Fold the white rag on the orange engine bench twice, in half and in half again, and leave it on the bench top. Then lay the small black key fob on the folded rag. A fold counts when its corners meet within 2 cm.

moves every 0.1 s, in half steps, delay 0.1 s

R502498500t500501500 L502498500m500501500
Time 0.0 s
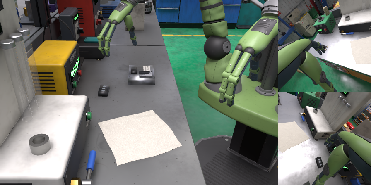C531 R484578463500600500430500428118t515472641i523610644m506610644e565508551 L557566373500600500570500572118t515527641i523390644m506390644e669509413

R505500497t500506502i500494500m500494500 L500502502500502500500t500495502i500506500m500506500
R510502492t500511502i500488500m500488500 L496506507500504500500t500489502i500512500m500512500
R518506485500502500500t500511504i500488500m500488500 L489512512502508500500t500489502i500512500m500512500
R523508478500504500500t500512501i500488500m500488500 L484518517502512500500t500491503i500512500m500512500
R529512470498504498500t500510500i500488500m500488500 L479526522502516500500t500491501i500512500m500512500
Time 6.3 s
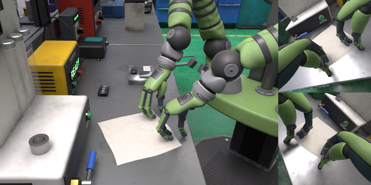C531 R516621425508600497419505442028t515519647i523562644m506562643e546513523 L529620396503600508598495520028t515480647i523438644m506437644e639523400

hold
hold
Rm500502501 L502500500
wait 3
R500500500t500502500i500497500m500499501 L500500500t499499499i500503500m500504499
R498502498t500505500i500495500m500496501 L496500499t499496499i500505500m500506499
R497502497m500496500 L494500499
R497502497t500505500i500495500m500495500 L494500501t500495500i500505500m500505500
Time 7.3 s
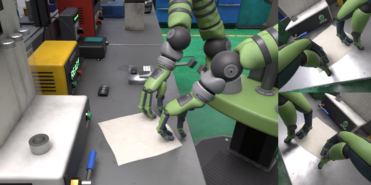C531 R516621425508600497419505442022t515522647i523559644m506559644e546513523 L529621396503600508598495520021t515477647i523441644m506441643e639523399

R497500497t500504500i500495500m500496500 L494498501t500495500i500505500m500504500
R497500497t500504500i500495500m500496501 L496498501t500495500i500505500m500504500
R495500497t500504500i500495500m500496501 L494498499t500495500i500505500m500505500
R495500497t500504499i500495500m500496500 L494498499t500496499i500505500m500504500
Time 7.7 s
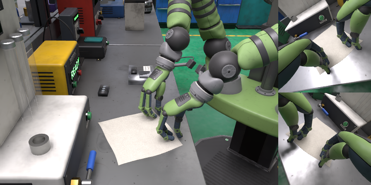C531 R515621424508600497419505442012t515526647i523553644m506553644e545514522 L528621396504600508598495520010t515472646i523447644m506446643e638524399

R495502497t500504500i500495500m500495500 L494498499t500496499i500505500m500505500
R497500497t500505500i500495500m500495500 L494498499t500496499i500505500m500505500
R498500498t500505500i500495500 Lt500495499i500505500m500505500
Ri500495500m500496500 Lt500495499i500505500m500505500
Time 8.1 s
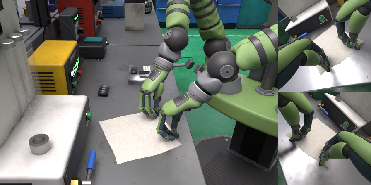C531 R514621423508600497419505442001t515530646i523546644m506546643e545514522 L526621396503600508598495520000t515465646i524453644m506453644e637525399

Rt500504499i500495500m500496500 Lt500495499i499506500m500505500
R504498501500502500500t500504499m500496500 L504496501t500495499m500505500
R514488503500506500500t500505499m500496500 L510486500500504500500t500495499
R530476505500512500500t500504500i499497498m500499499 L518476500500512500500i498505497m500502498
